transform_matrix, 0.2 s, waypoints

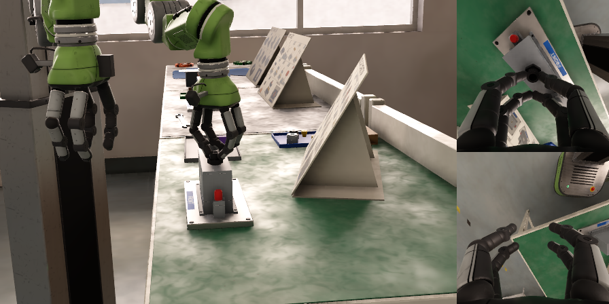R 316 -471 207, 0 1 -100, -11 99 1, 52, tips 18 -34 147, 18 34 146, -18 34 147, -18 -33 146. L 387 -130 123, 2 7 -100, -98 18 0, 14, tips 18 14 146, 18 -16 146, -18 -6 143, -18 5 143. Base. Camera 843 -1200 412, -37 90 -24, 93 37 -3
right matrix: -0.994 -0.113 -0.002 0.316 -0.113 0.994 0.006 -0.471 0.001 0.006 -1.000 0.207; gripper: 0.052; thumb: 0.018 -0.034 0.147; index: 0.018 0.034 0.146; middle: -0.018 0.034 0.147; ring: -0.018 -0.033 0.146
left matrix: -0.176 -0.984 0.016 0.387 -0.982 0.177 0.070 -0.130 -0.071 -0.004 -0.997 0.123; gripper: 0.014; thumb: 0.018 0.014 0.146; index: 0.018 -0.016 0.146; middle: -0.018 -0.006 0.143; ring: -0.018 0.005 0.143
base: 0.000 0.000 0.000

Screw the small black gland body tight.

right matrix: -0.992 -0.127 -0.001 0.316 -0.127 0.992 0.003 -0.470 0.000 0.003 -1.000 0.207; gripper: 0.051; thumb: 0.018 -0.034 0.146; index: 0.018 0.034 0.147; ring: -0.018 -0.034 0.146
left matrix: -0.575 -0.817 0.043 0.394 -0.815 0.576 0.057 -0.133 -0.071 -0.002 -0.997 0.124; gripper: 0.000; thumb: 0.018 -0.003 0.138; index: 0.018 0.008 0.135; middle: -0.018 0.009 0.136; ring: -0.018 -0.010 0.135
